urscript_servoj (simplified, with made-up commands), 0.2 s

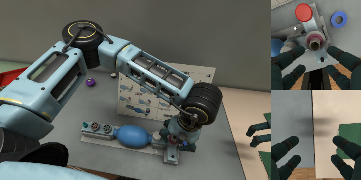R joints 96 69 -102 112 -90 84 -62, 439 -302 132, 0 0 -100, 24 -97 0, 54, tips 19 -35 131, 19 35 131, -19 34 131, -19 -35 131. L joints 96 13 -98 114 -88 82 6, 320 -30 136, 1 0 -100, -8 -100 0, 35, tips 18 26 131, 19 -26 131, -19 -26 131, -19 26 131. Torso joints 670. Base. Camera 123 31 585, 58 27 -77, 42 -91 0
right: servoj([1.6822, 1.2129, -1.7736, 1.9509, -1.5727, 1.4595, -1.0764])
right: rq_move(132)
right: set_thumb([0.019, -0.035, 0.131])
right: set_index([0.019, 0.035, 0.131])
right: set_middle([-0.019, 0.034, 0.131])
right: set_ring([-0.019, -0.035, 0.131])
left: servoj([1.6692, 0.2314, -1.7135, 1.9928, -1.5398, 1.4270, 0.0999])
left: rq_move(174)
left: set_thumb([0.018, 0.026, 0.131])
left: set_index([0.019, -0.026, 0.131])
left: set_middle([-0.019, -0.026, 0.131])
left: set_ring([-0.019, 0.026, 0.131])
set_torso([0.670])
set_base([0.000, 0.000, 0.0000])

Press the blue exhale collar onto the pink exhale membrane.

right: servoj([1.6818, 1.2137, -1.7737, 1.9495, -1.5724, 1.4588, -1.0785])
right: rq_move(131)
right: set_middle([-0.019, 0.035, 0.131])
left: servoj([1.6807, 0.1082, -1.6725, 1.8473, -1.4949, 1.4608, 0.0764])
left: rq_move(152)
left: set_thumb([0.018, 0.031, 0.131])
left: set_index([0.019, -0.031, 0.131])
left: set_middle([-0.019, -0.031, 0.131])
left: set_ring([-0.019, 0.031, 0.131])
set_base([0.000, 0.000, 0.0001])
